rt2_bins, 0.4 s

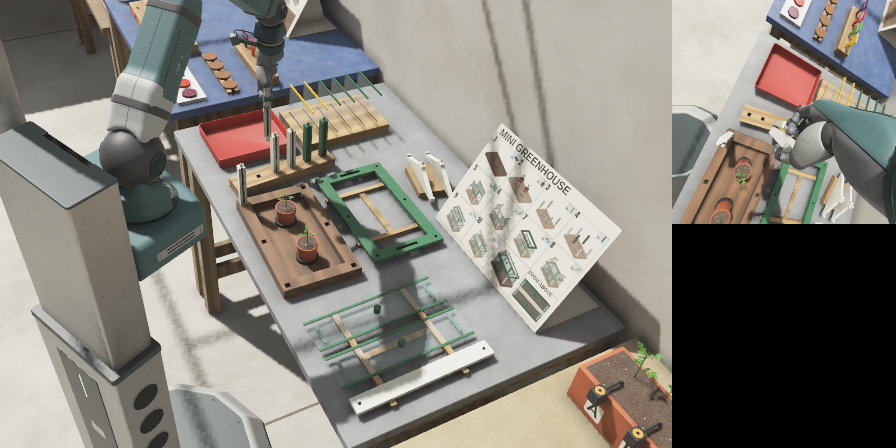R 534 125 277, -40 -44 -80, 54 59 -60, 6, tips 17 45 120, 23 65 94, 5 69 99. Base. Camera -506 -892 1233, 59 44 -68, 63 -77 5

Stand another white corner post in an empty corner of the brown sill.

0 136 105 101 128 129 31 255 128 128 128 128 128 128 128 128 128 128 128 128
